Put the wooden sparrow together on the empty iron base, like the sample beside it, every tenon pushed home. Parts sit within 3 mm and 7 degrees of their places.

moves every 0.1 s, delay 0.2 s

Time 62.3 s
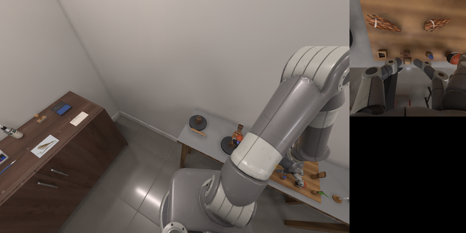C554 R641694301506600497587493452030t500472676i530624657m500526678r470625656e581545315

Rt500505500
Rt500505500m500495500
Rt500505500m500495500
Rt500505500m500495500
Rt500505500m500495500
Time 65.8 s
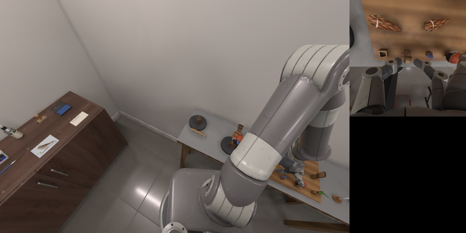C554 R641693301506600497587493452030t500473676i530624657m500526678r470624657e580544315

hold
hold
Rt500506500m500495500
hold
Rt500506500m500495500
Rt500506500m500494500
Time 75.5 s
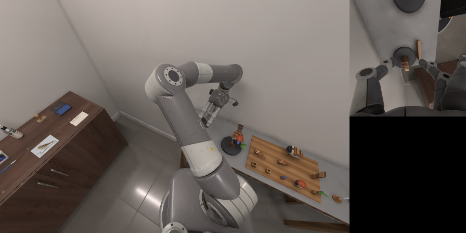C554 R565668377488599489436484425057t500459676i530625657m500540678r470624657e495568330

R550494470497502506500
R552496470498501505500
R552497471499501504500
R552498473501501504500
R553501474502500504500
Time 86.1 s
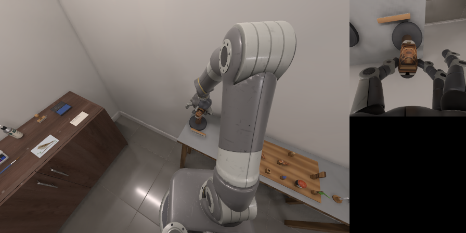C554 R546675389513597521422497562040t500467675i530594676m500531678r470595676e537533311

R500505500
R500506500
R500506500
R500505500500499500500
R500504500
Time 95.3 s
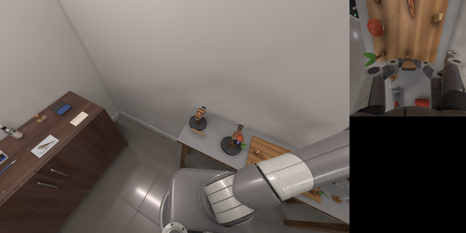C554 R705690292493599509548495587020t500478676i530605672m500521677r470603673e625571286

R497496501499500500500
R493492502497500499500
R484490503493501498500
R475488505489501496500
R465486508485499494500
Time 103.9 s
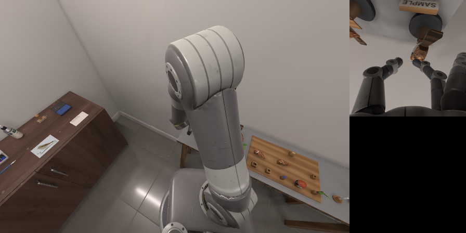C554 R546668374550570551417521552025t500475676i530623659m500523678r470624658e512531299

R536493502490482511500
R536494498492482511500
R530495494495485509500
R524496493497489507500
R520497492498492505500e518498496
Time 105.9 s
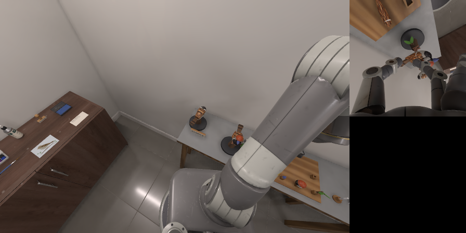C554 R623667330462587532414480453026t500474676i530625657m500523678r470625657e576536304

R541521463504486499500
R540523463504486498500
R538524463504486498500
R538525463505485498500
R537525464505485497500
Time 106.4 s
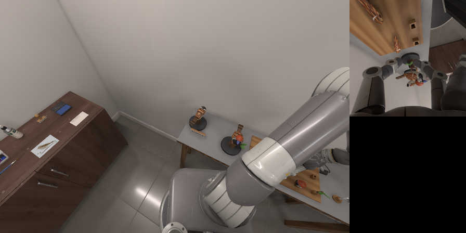C554 R645678309455585527430485430026t500474676i530625657m500523678r470625657e601552305

R534526465505486497500
R528523471505488497500
R520519478504491497500
R510515488502495498500
R501512497500498498500
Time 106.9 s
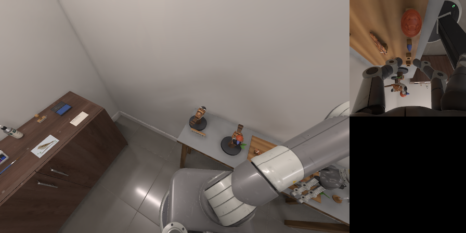C554 R662690292451584523450494414026t500474676i530625657m500523678r470625657e621571297

R497507501
hold
R500500500
hold
hold
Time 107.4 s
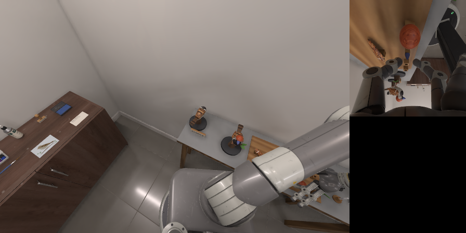C554 R664696289452585522454497411026t500474676i530625657m500523678r470625657e623575296

R498504502
R495511503
R493515504
R493514504
R494511503
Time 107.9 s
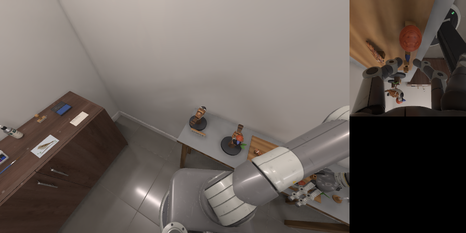C554 R662699290452585522454496411026t500474676i530625657m500523678r470625657e624576297

R495508502
R497504501
hold
hold
Rt500505500m500495500
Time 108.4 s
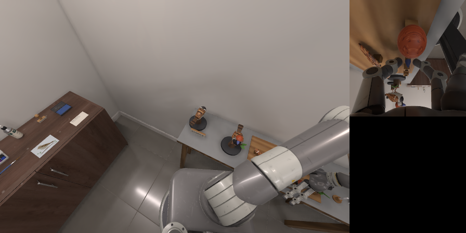C554 R660704291452585522454496411026t500474676i530625657m500523678r470625657e624579299

hold
Rt500505500m500495500
Rt500505500m500495500
Rt500505500m500495500
Rt500505500m500495500
Rt500501499m500498499
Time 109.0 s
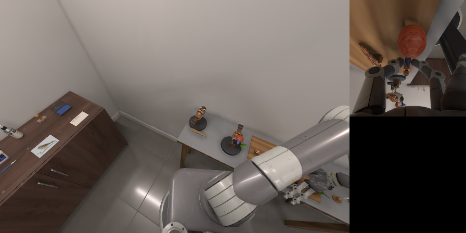C554 R660704291452585522454497411015t500479676i530625657m500518678r470625657e624579299

Rt500503498i500498502m500494497r500498502
Rt500506497i500494505m500489495r500493506
Rt500507497i500493506m500488495r500493506
R500499500i500492506r500492506
R500497500i500492506r500492506
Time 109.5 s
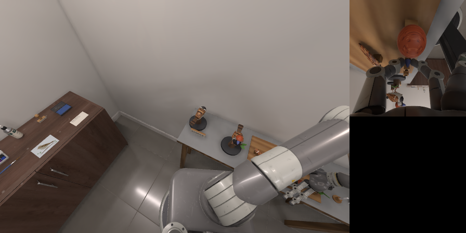C554 R660704291452585522454497411011t500482675i530623659m500516678r470623659e624579299

R500495500t500506498i500492506r500492506
R500492500i500492505r500492505
R500490500i500492505r500492505
R500489500i500492505r500492505
R500490500i500492505r500492505
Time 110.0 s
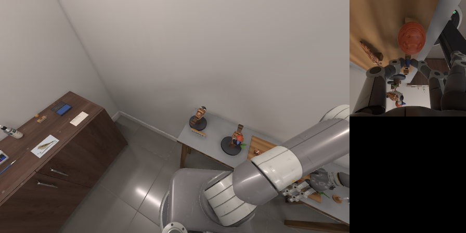C554 R660702291452585522454497411010t500482675i530610668m500515678r470610668e623577299

R499494500
hold
hold
R500500500
R500496500500500499500
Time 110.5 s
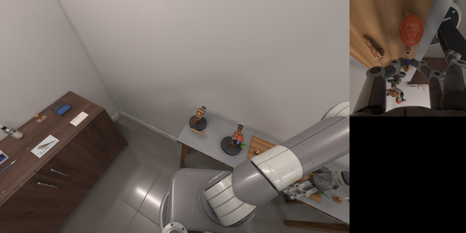C554 R660698291452585522454497411010t500482675i530600675m500515678r470600675e622574299

R501493500499501497500
R501494501497501492500
R502496502494502487500
R503498503491503481500
R503499502489504477500
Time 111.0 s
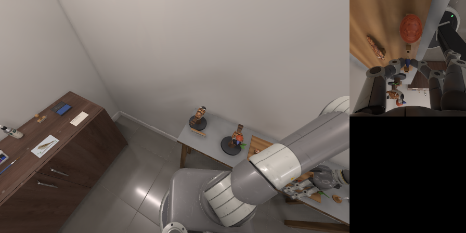C554 R660696291460589520452498412010t500482675i530600675m500515678r470600675e619571301

R501501501488504476500
R500503500487503476500
R499504500486502476500
R498504501485502477500
R497504501485502477500
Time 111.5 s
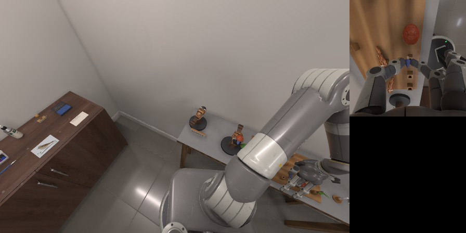C554 R663697291501600501447501416010t500482675i530600675m500515678r470600675e599559316

R496504501485501477500
R496503500487501480500
R496502500489500483500
R496503499490500485500
R495503499489499485500
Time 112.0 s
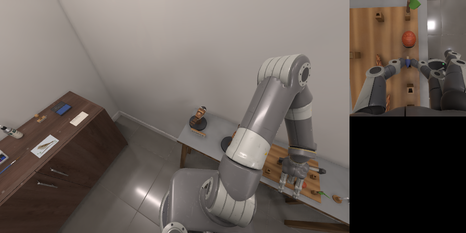C554 R662698291535591479445502416010t500482675i530600675m500515678r470600675e579560331

R495502501488498485500
R496502503489498485500
R498503502490497487500
R502505498493497491500
R508505495
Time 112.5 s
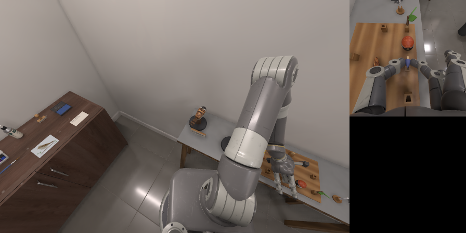C555 R661699291561570462448499415010t500482675i530600675m500515678r470600675e576563335

R509503495499500499500
R505501497
hold
hold
R503500498
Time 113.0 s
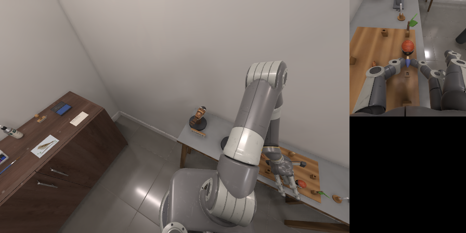C554 R663701289565564460449498414010t500482675i530600675m500515678r470600675e575570340

R506501497500499500500
R506501497
R505500497
R504500497
R504500497501500501500
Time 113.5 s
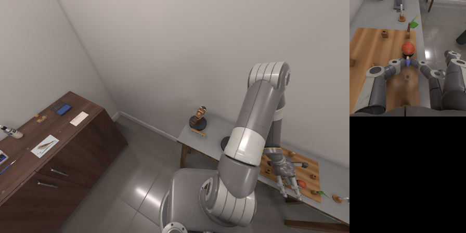C554 R665701288566564461450498413010t500482675i530600675m500515678r470600675e578570339

R505499497502500503500
R505498497502500504500
R505499498502500504500
R505499498
R505499498501500501500
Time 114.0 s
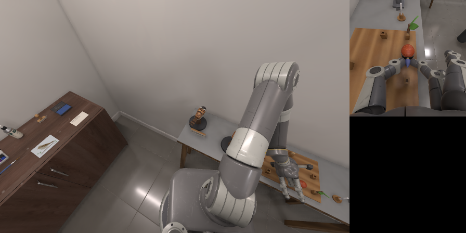C554 R668701287563568462450498413010t500482675i530600675m500515678r470600675e581568336

R505500498t500505499i500499500m500491497r500499500
Rt500502499m500497499
Rt500499500i500501500m500501500r500501500
Rt500498500i500501500m500502500r500501500
Rt500497500
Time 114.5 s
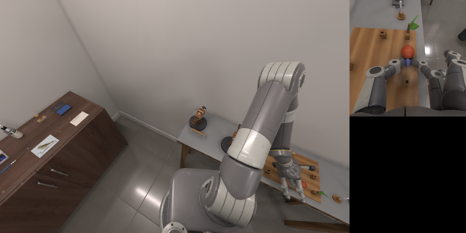C554 R669701286561570463450498413012t500482675i530599675m500517678r470599675e583566334

Rt500498500
R501500500
R495500503
R489500505
R491500504i500506497m500500499r500506497
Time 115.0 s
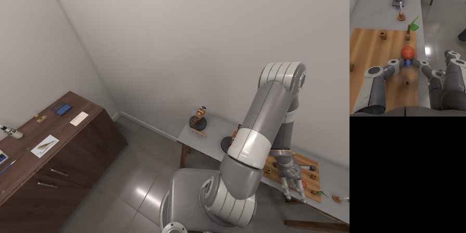C554 R669701286562570463450498413017t500479675i530600675m500519678r470600675e583566334

Rt500499500i500513492m500501500r500513492
Ri500512492r500512492
Rt500502501i500519485m500498501r500519485
Rt500502500i500513489m500497499r500514489
R500501500t500502500i500510492m500498500r500510492
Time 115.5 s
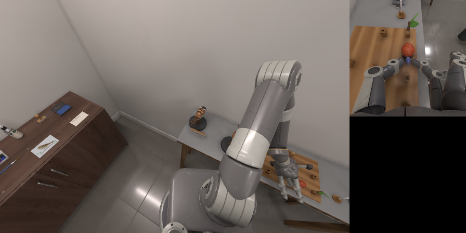C554 R666701287562570463450498413017t500479675i530610669m500519678r470610669e581566335

R500501500t500502499i500503497m500497499r500503498
Rt500504498i500497503m500493498r500498502
R501500499t500501500i500501500m500499500r500500499
R502500499t500503499i500498501m500497499r500499501
R503499498t500499501i500502498m500501501r500501499
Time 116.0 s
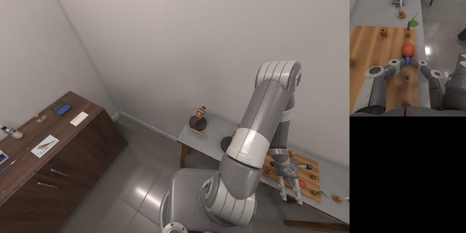C554 R666701287562570463450498413008t500482675i530623659m500513676r470623658e581566335

R504499498t500502500i500499500m500496499r500501499
Rt500503499i500498502m500494498r500496503
Rt500503499i500494504m500495498r500493506
Rt500502499i500496503m500497499r500494504
Rt500501500i500497502m500498500r500499501
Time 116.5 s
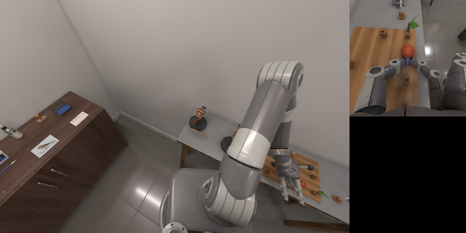C554 R667701287562570463450498413007t500482675i530618663m500513677r470617663e582566334

Ri500497502m500499500r500501499
Rt500501500i500499500m500499500
Rt500499500i500501499m500500499
Rt500498500m500502500r500502499
Rt500496500i500502499m500503500
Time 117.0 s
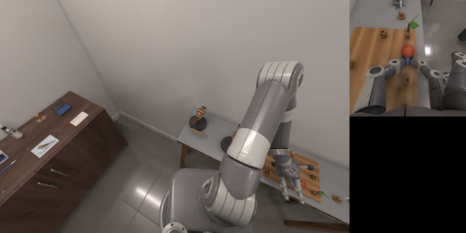C554 R668701287562570463450498413008t500482675i530612667m500514677r470612667e582566334

Rt500495500m500504500
Rt500495500i500505496m500507500r500506495
Ri500507494m500506501r500508493
Rt500497500i500507494r500508493
Ri500505496m500502501r500506495
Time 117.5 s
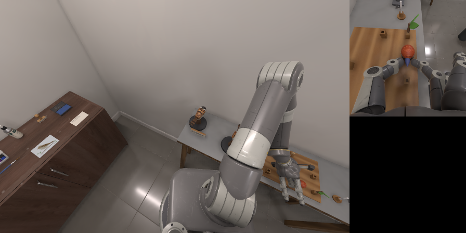C554 R668701287562570463450498413020t500477675i530617663m500520677r470617664e582566334

R499498500i500503497
R497492502i500502498m500501500r500502498
R494484504t500495500m500505500
R492475505501500501500t500487500m500514500
R492471505502500502500t500487500m500514500
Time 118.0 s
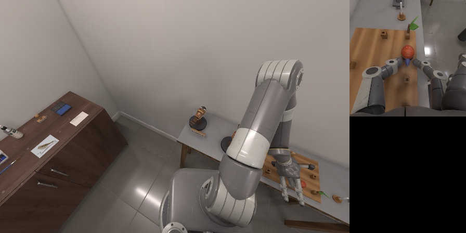C554 R667699287562570463450498413025t500475675i530623658m500523678r470624658e581565334

R498473504507499506500
R505479502513499510500
R513487496515499515500
R517493494515498518500
R517497495512498519500e524499483
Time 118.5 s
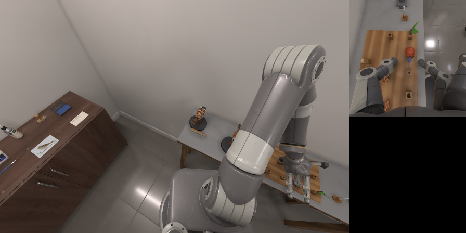C554 R665686290556578472451504413052t500461675i530624657m500537678r470625657e575549324

R515499493510499520500e529506486
R514501490508499522500e537509482
R515502487507499524500e544515480
R513503487505500523500e543520483
R509505490504500519500e537521485
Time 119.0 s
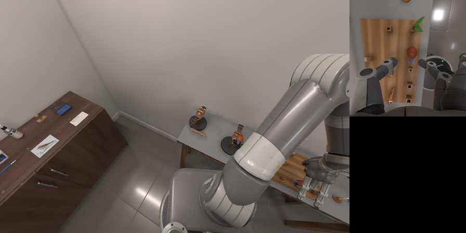C554 R673685286520598493452504413053t500461675i530624657m500538678r470625657e589548314

R505509493503500513500
R502513496502500507500
R501510498
R500505499
hold
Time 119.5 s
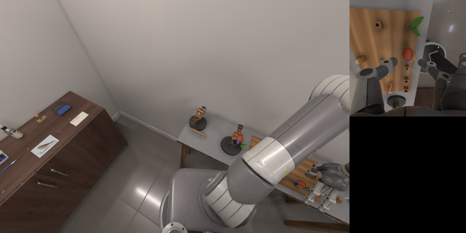C554 R676688283495600498451496413053t500461675i530624657m500538678r470625657e605558307

hold
R500501500
R500510500
R499519500
R499521500
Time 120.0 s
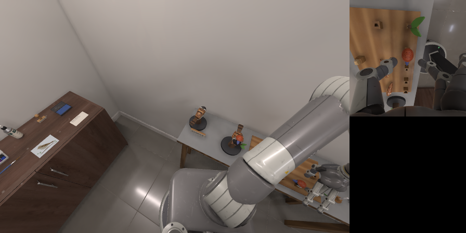C554 R676690282495600499452496413053t500461675i530624657m500538678r470625657e606559307

R499520500
R499514499
R499509499
R500504500
hold
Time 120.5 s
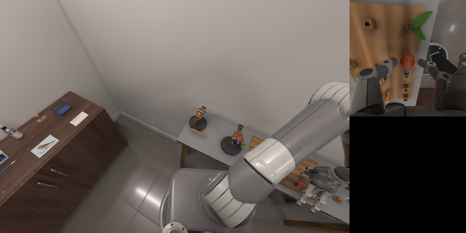C554 R676700282495600499452496413053t500461675i530624657m500538678r470625657e610565308

hold
Rt500503500m500496500
Rt500504500m500495500
Rm500495500
Rt500504500m500495500
Rt500504500m500495500
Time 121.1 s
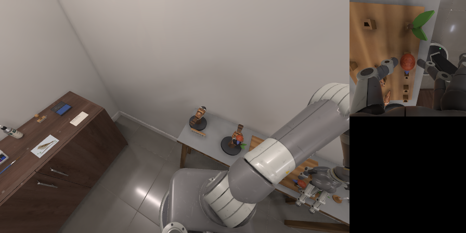C554 R676701282495600499452496413047t500463675i530624657m500534678r470625657e611565308

Rt500504500m500495500
Rt500504500m500495500
Rt500504500m500495500
Rt500501500i500500501m500496499r500499501
Rt500505499i500496504m500491497r500495504
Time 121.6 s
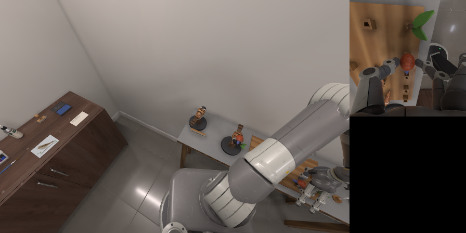C554 R676701282495600499452496413037t500468676i530624657m500528678r470625657e611565308

Rt500508498i500493506m500486495r500493506
Ri500493506r500492506
Rt500510497i500492506m500486496r500492506
R500497500i500492506r500492506
R500495500i500492506r500492505
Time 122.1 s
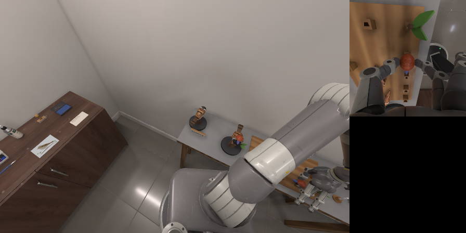C554 R676701282495600499452496413035t500468676i530618663m500526677r470617663e611565308

R500492500i500492505r500492505
R500490500i500492505r500492505
R500488500i500493504r500492505
R499489500i500493504r500492504
R499493500r500491504
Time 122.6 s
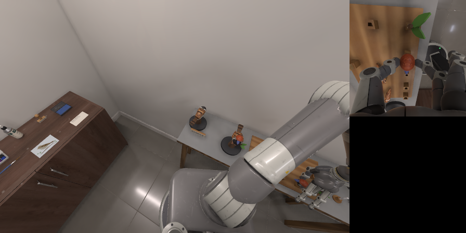C554 R676698282495600499452497413035t500469675i530606671m500527677r470606670e609563308

Ri500496502
hold
Ri500497501
R500499500
R498496502i500497501
R494491505500502501500
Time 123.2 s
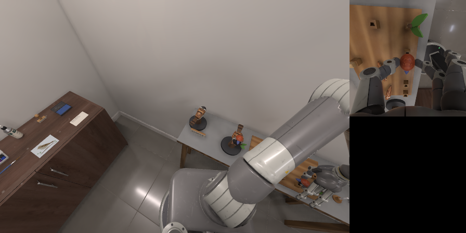C554 R676695282495600499452496413035t500469675i530599675m500527677r470595676e608562308

R486487513499504503500
R477484521499506504500
R468480529498509504500
R461477535498512505500
R458476538497513505500
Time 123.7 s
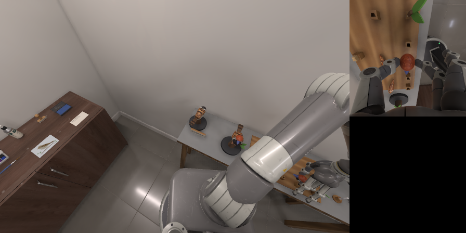C554 R670689288492600498447494416035t500469675i530595676m500527677r470595676e602558310

R457477538497512505500
R457477539497512505500
R457478539497513505500
R456479539497514504500
R456480539496514503500
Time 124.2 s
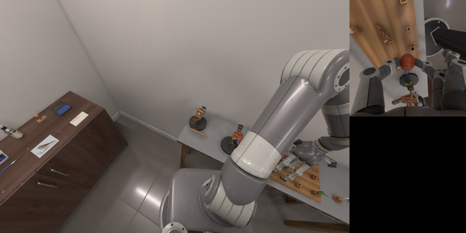C554 R647677308483599497429486431035t500469675i530595676m500527677r470595676e581547317

R457481540496514502500
R457483540496514501500
R456485540496516500500
R456486540496517499500e467489493
R456489540497517498500
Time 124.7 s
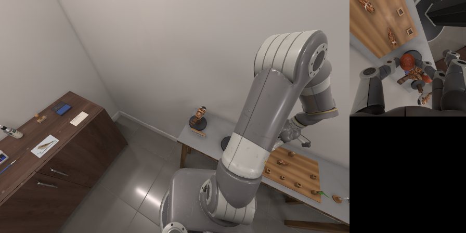C554 R623666330479598495414480453035t500469675i530595676m500527677r470595676e560539318

R457491540497518497500
R456493540497520496500
R456495539498520496500
R455496538499520495500
R456497538499520495500
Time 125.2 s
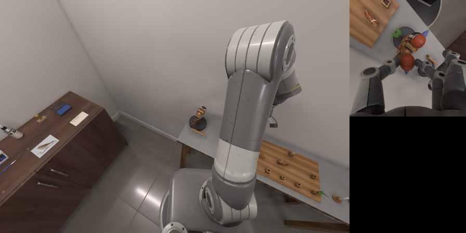C554 R599660352483599495402483488035t500469675i530595676m500527677r470595676e541535315

R456499538500520495500
R455501538501520495500
R455502537502520495500
R456502537503520495500
R457504536504520495500
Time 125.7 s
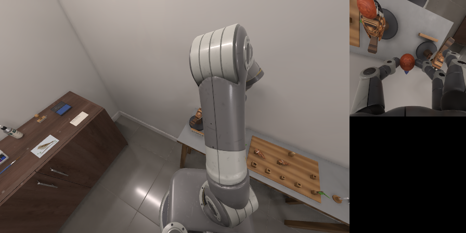C554 R575659374492600499404493526035t500469675i530595676m500527677r470595676e522537314

R460505533504518495500
R468506526504514496500
R479507518504510498500
R490510509503505499500
R497512503
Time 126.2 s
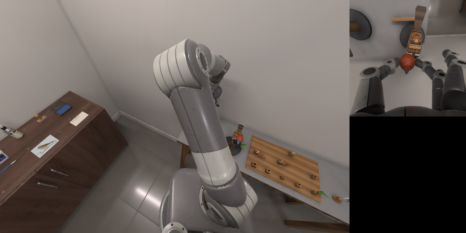C554 R553662392503600505418500557035t500469675i530595676m500527677r470595676e505545315

R500508500
hold
hold
hold
R499502500
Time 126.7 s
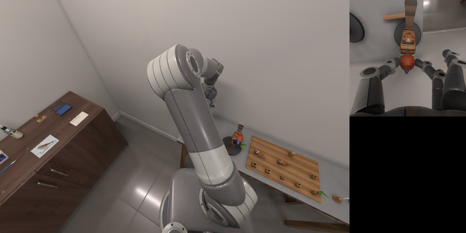C554 R550666395505600508421499561035t500469675i530595676m500527677r470595676e502547317

R499504499
R499505499
R500505500
R500504500500501500500
R500504500
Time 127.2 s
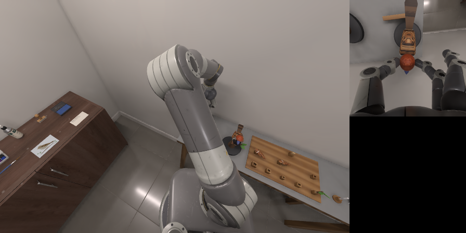C554 R550667394504600508421499561035t500469675i530595676m500527677r470595676e501548317

R500505500
R500506500
R501505500500499501500
R501504500
hold
